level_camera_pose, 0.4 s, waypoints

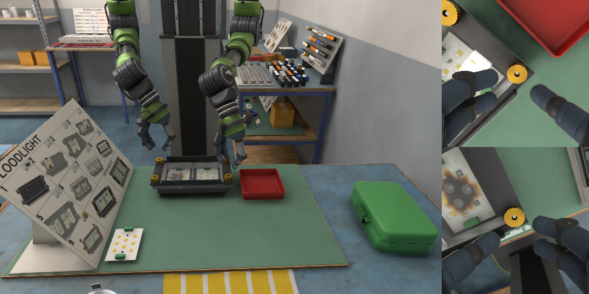R -198 457 797, -3 100 1, -96 -3 28, 29, tips 0 -22 144, 12 23 146, -12 23 146. L 31 456 708, -2 100 2, 64 3 -77, 28, tips 0 22 145, 12 -23 146, -12 -23 146. Base. Camera 1347, 1 50 87, 100 -1 0
R451614449497600501404497528029t500500500i500500500m500500500 L508614427498600502564503423028t500500500i500500500m500500500 B500500500

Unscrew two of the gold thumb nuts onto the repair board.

R450623449500600500404500528019t500502501i500497501m500497501 L508623426500600500564500423024t500501501i500501501m500501501
